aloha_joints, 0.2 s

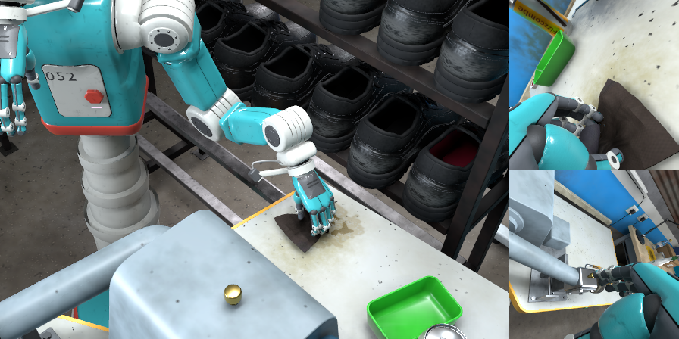R joints 139 9 -85 82 -86 96 -107, 345 34 1107, 0 0 -100, 100 0 0, 63, tips 10 -8 81, 14 69 82, 3 70 83, -8 70 80, -19 69 68. L joints -4 13 50 121 22 -84 -4, 238 378 770, 1 1 -100, -83 -56 -2, 28, tips 10 -12 82, 14 -50 83, 3 -49 82, -8 -45 80, -18 -46 72. Torso joints 280. Camera 868 286 1550, -69 0 -72, 0 100 1
[-0.067, 0.221, 0.871, 2.110, 0.386, -1.464, -0.065, 0.44, 0.010, -0.012, 0.082, 0.014, -0.050, 0.083, 0.003, -0.049, 0.082, -0.008, -0.045, 0.080, -0.018, -0.046, 0.072, 2.420, 0.161, -1.484, 1.424, -1.507, 1.682, -1.871, 1.00, 0.010, -0.008, 0.081, 0.014, 0.069, 0.082, 0.003, 0.070, 0.083, -0.008, 0.070, 0.080, -0.019, 0.069, 0.068, 0.280]

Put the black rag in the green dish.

[-0.002, 0.274, 0.837, 2.015, 0.367, -1.447, -0.060, 0.44, 0.010, -0.012, 0.082, 0.014, -0.050, 0.083, 0.003, -0.050, 0.082, -0.008, -0.045, 0.080, -0.018, -0.046, 0.072, 2.420, 0.160, -1.484, 1.423, -1.507, 1.682, -1.871, 1.00, 0.010, -0.008, 0.081, 0.014, 0.069, 0.082, 0.003, 0.070, 0.083, -0.008, 0.070, 0.080, -0.019, 0.069, 0.068, 0.280]
